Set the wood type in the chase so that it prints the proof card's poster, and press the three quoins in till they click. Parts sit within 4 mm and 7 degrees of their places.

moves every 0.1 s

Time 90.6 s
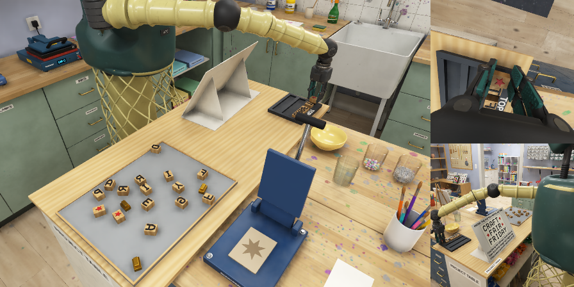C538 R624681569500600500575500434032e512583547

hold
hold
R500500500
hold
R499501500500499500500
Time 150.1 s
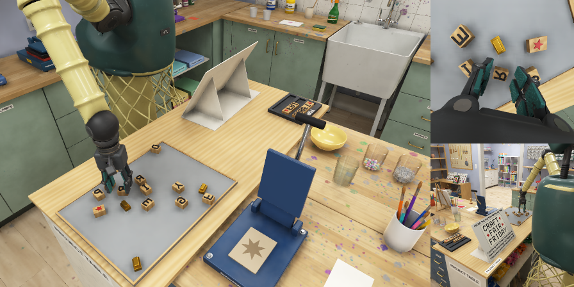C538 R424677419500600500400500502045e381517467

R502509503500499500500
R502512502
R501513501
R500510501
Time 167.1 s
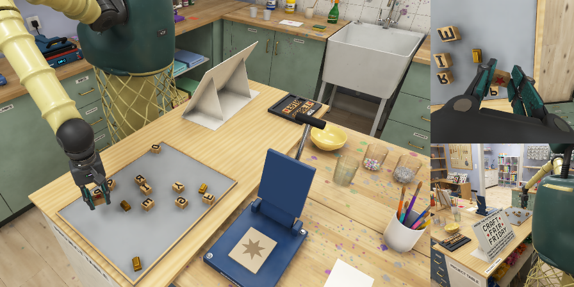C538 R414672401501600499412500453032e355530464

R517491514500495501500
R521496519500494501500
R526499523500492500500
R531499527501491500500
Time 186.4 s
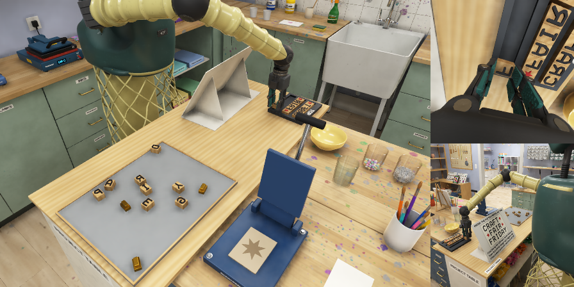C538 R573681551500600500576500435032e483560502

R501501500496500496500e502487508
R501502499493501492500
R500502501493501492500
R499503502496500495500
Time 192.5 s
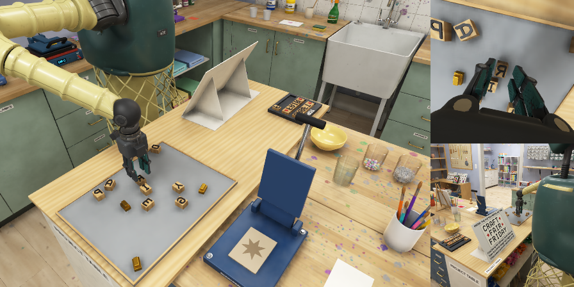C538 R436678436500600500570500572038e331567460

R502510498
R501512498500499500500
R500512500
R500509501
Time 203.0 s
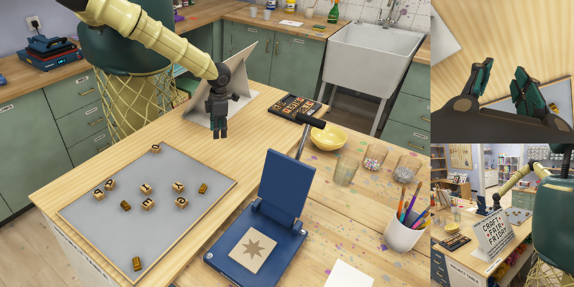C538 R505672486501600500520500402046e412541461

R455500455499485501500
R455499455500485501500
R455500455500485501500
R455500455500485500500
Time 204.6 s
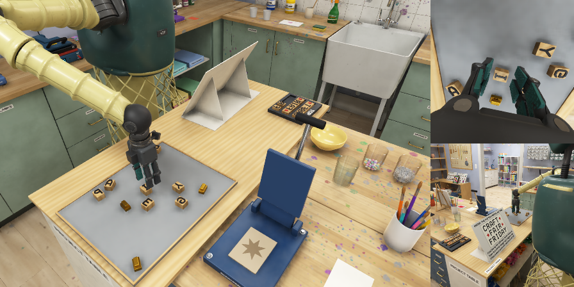C538 R445678427500600500571500429046e346558457

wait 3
R500499501
hold
R501499501
hold
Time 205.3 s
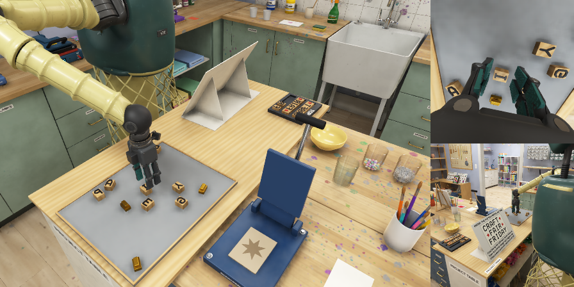C538 R446678427500600500571500429046e346558456

hold
R500499501
hold
R500500501
R499505500500499500500
R499509499
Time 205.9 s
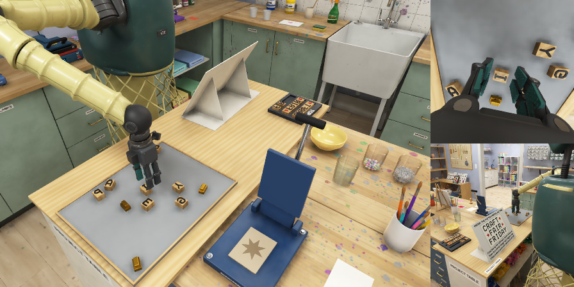C538 R445679427500600500571500430046e346558456

R499512499500499500500
R499513500
R500510501
R501505501499500500478
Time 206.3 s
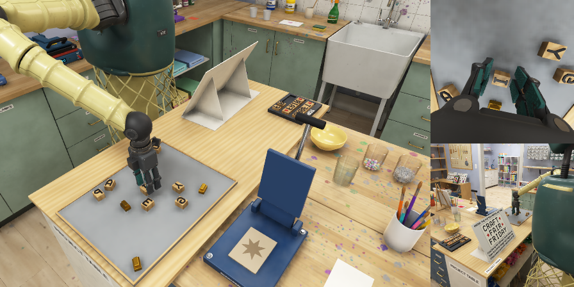C538 R445684427500600500572500430046e348560455

R500502501
R500500501
hold
R500498500
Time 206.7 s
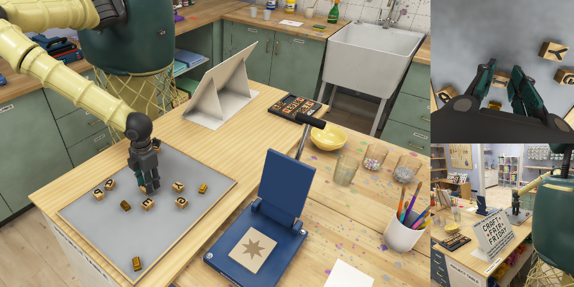C538 R445684427500600499572499430032e349560455

R500489501
R501479501
R501474502
R503475504
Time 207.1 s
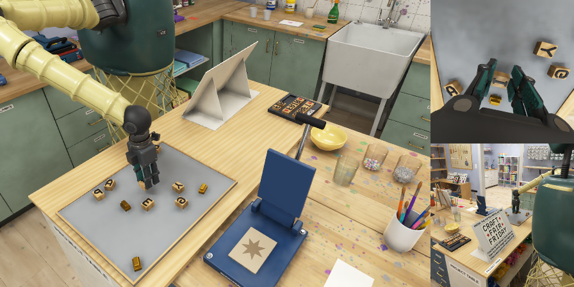C538 R445678427501600499572499430032e345558457

R509479509
R516484516
R527491526
R536497536
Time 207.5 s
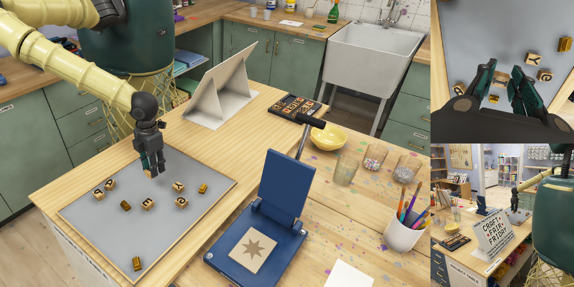C538 R452670434500600499572499430032e350553457

R544499543501499500500
R548499548
R548500549500499500500
R548499550e554491500
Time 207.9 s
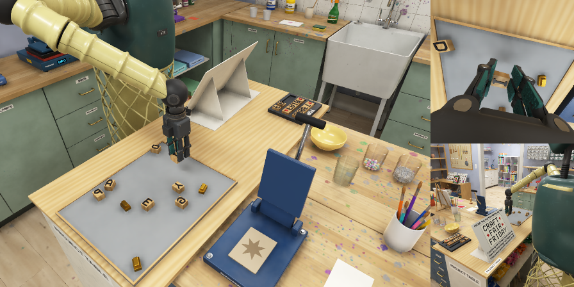C538 R470670451500600500572500431032e372547455

R549499549
R548500549
R548500549501499499500
R549499549
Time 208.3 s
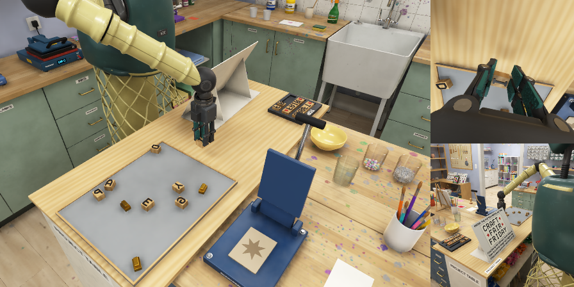C538 R494670475499600500573500432032e398543457

R549499549500499499500
R549499548
R549500548
R549500548
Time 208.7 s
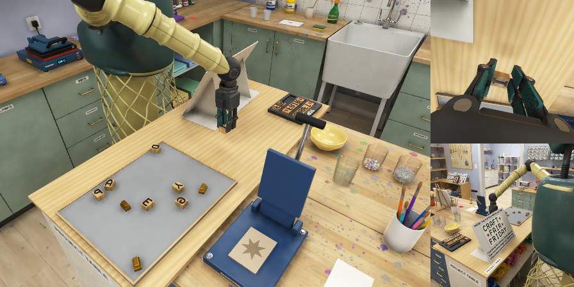C538 R513670494500600500574500432032e424542464

R549499548500499499500
R548499549
R549499549500499500500
R549500548
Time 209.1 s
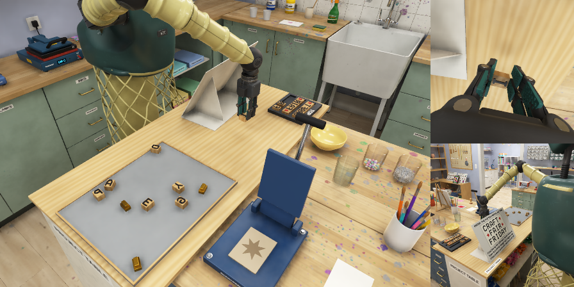C538 R538670518499600500574500433032e448544476

R549500548500499499500
R549500548
R549499548
R549500548500499499500e543511540
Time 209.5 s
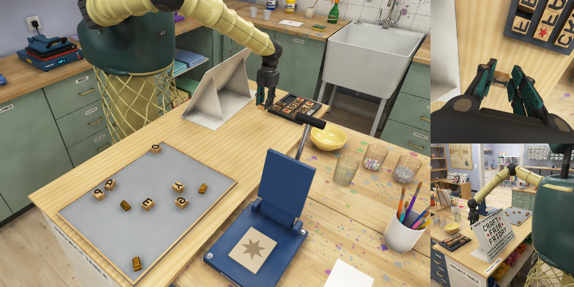C538 R559670539499600500575501434032e469550491

R548501548
R547503548
R541507543
R534511536
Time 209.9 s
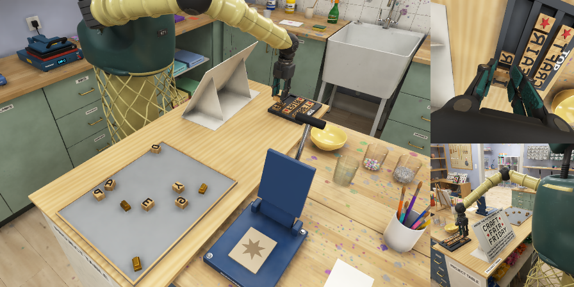C538 R579672560499600500576501434032e487558509

R526511527
R519509519
R512507511
R506508506500499499500
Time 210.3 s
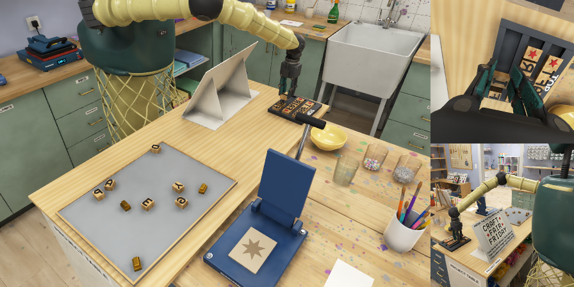C538 R589676570499600500575500434032e494565518

R503509503
R502510501
R501507500
R500504500
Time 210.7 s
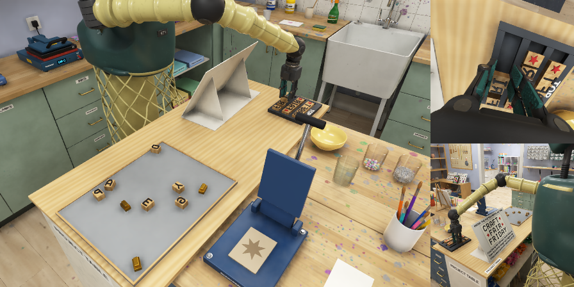C538 R590680571500600500576500435032e495567520

hold
hold
hold
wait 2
R499500499
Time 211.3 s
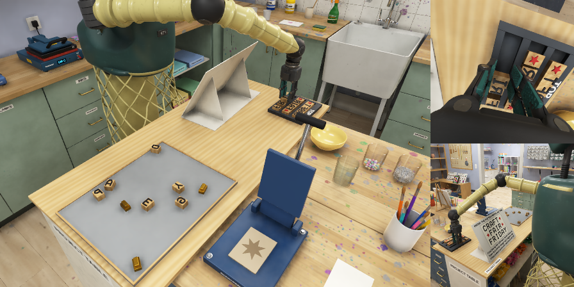C538 R590681571500600500576500435032e495568520

hold
hold
hold
R500501500496501496500
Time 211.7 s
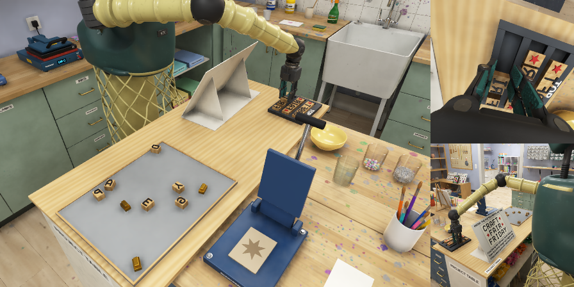C538 R589681570501600499576499435032e495568519

R500501499493502492500e501479510
R500502501494501492500
R499503502496500495500
R498503501
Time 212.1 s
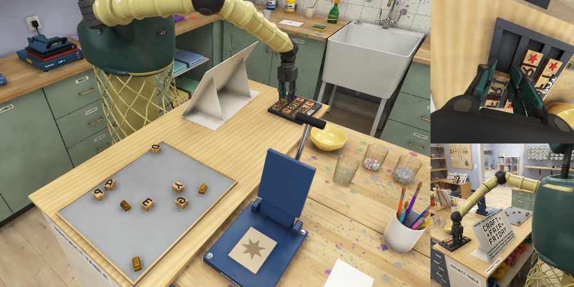C538 R589682570510599491574486435032e496561523

R498501501501500501500
R499502501504500504500
R501503499506500507500
R501504498506501507500
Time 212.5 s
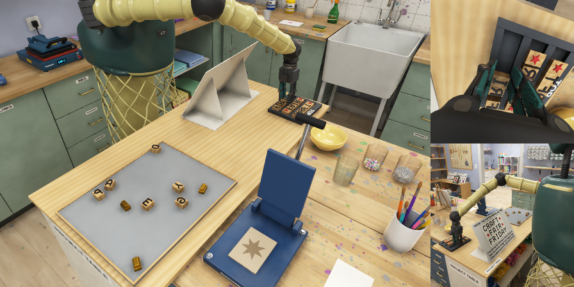C538 R589683570503600497575496434032e496565521

R500504497504501505500
R496502495502500502500
R494500492
R493499491
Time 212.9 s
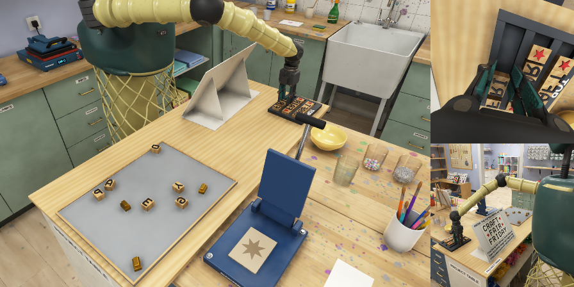C538 R588684568500600500575500434032e495568518

R493500492
R495500495
R497500497
R498502498
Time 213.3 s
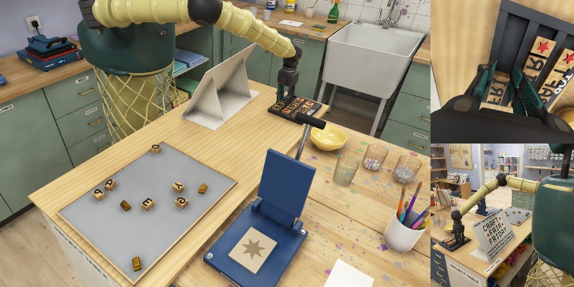C538 R586684566501600500575500434032e493567515

R499503499
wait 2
R499501499
hold
R499501499500500501514
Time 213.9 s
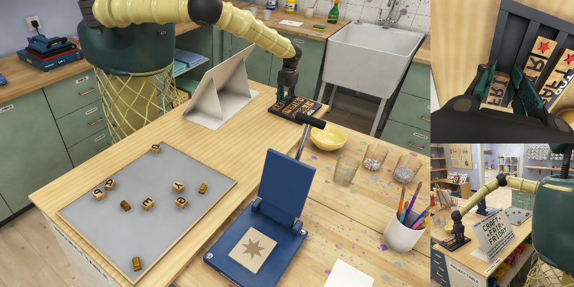C538 R586684566501600500575500434032e493568515

R499501499500500501505
R500499500
hold
R500497500
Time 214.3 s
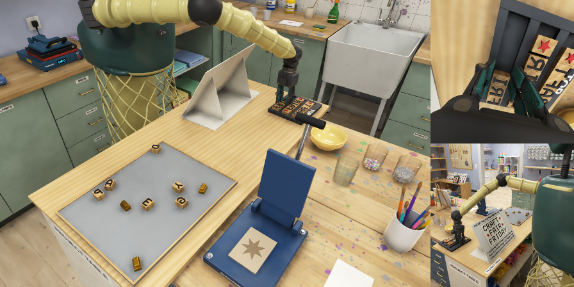C538 R586684565500600500575500434038e493568515

R500489500
R500481500
R499477499500501500500
R498477497500502500508
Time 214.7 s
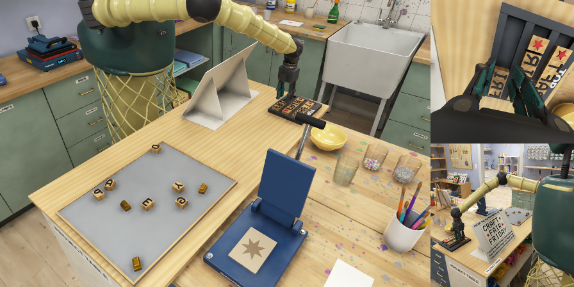C538 R585678565500600500575500433038e492564514

R494482491500505500500
R489490483500510500500e490484489
R482495470500516500500e484482482
R475498460500521500500
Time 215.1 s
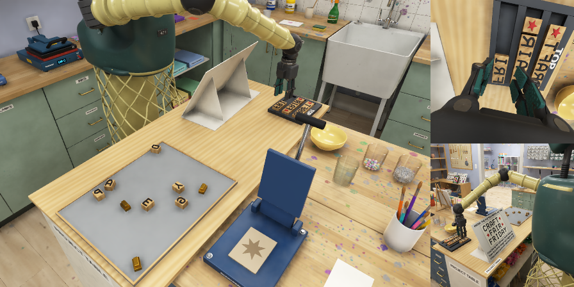C538 R581672557500600500564500423046e487556509

R468500453500526500500
R464500451500528500500
R462499451500528501500
R460499454500529501500e468478474
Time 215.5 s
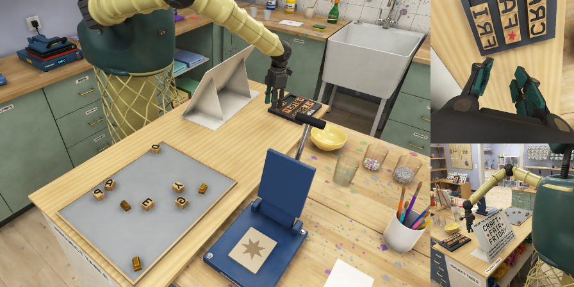C538 R565672536500600500527500404046e473548496

R459499456500529500500e468477477
R457499458500528500500e467478479
R455500460500528501500e467479481
R454500462500529501500e467479483
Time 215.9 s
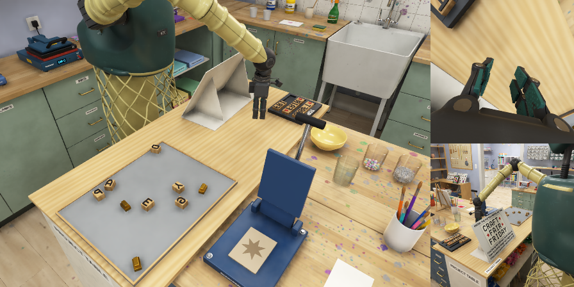C538 R546672518501600500483500401046e458538486

R453499464500529501500e467479485
R452499466500528501500
R450499469500528501500
R448500471500529501500
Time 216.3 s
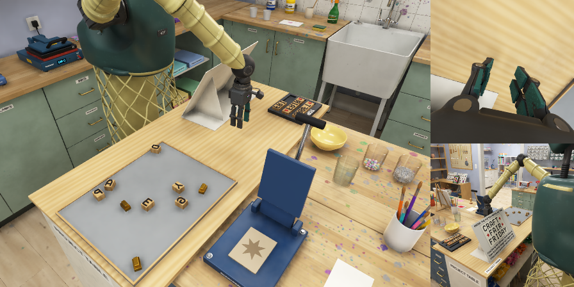C538 R524672503500600500443501418046e443528480

R447500472499529501500
R445499474499528501500e469476498
R443499477500528501500e469476500
R442499479500529500500e469477501
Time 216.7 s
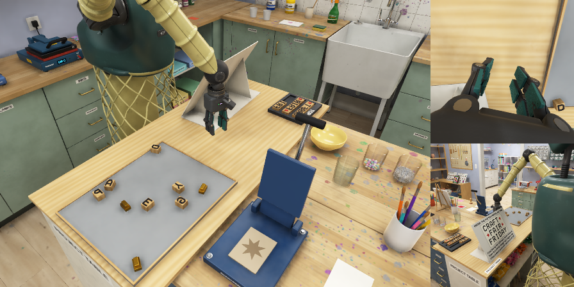C538 R503672492500600500416500446046e428518478

R441499481500529501500
R439499483500528501500
R438500486499528501500
R437500488499528501500
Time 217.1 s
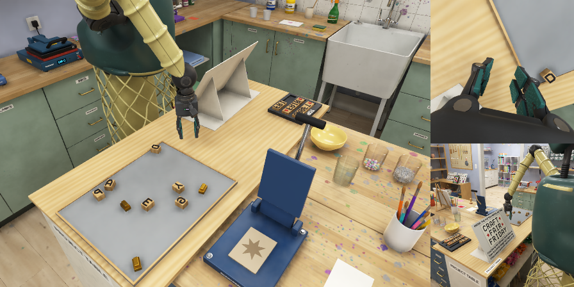C538 R473672484501600500400501493046e415509480

R441500488500526501500
R447502487500522501500e485486507
R457506487500517501500
R468509489499512502500
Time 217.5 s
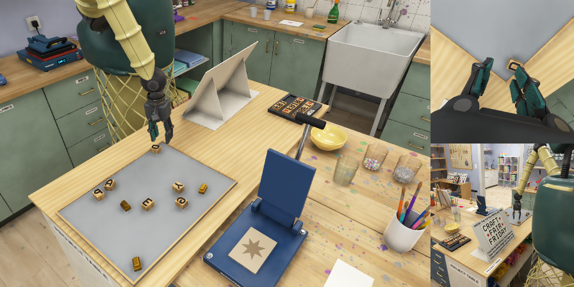C538 R449673479501600501404501527046e407503482

R478509491499508502500
R487507494500505501500
R492505496
R496504497
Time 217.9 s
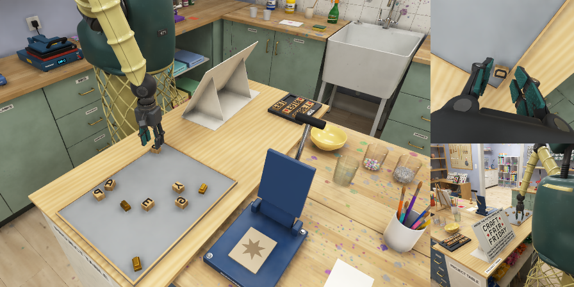C538 R442677476500600500407500535046e407504481

R500503498499500500500
hold
hold
R499500500
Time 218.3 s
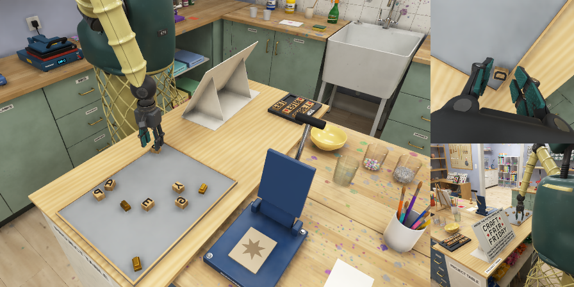C538 R442678475500600500407500536046e409504482

hold
hold
hold
hold
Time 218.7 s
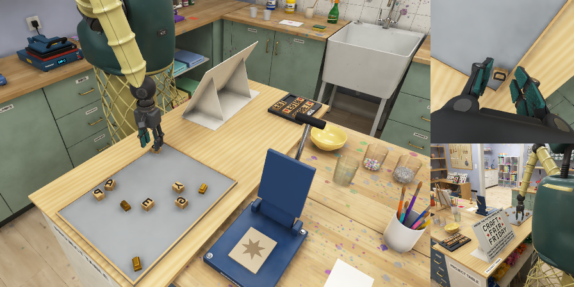C538 R442678475500600500407500535046e409504482

R500499501
R501499501
hold
hold
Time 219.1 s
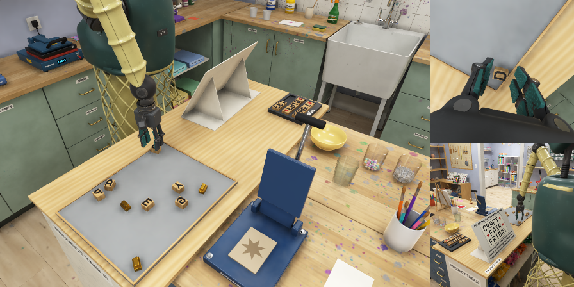C538 R442678475500600500407500535046e409504482

R500500501
hold
R500503501500499500500
R501507502500497500500
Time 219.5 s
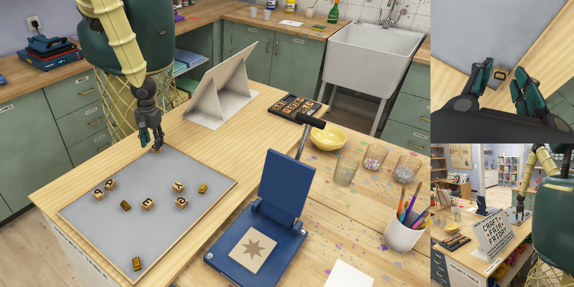C538 R442678475500600500406500535046e410504482

R502511502500497500500
R501513501
R500512501
R500508501
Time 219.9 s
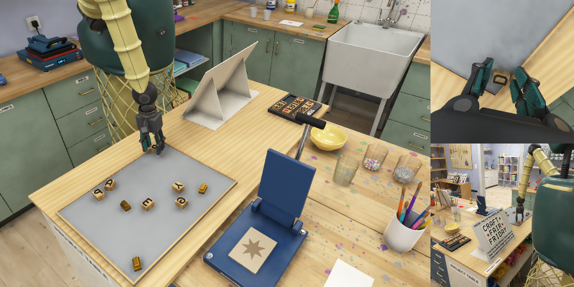C538 R442684476500600500405500532046e418508482

R500504501500500500478
hold
hold
hold
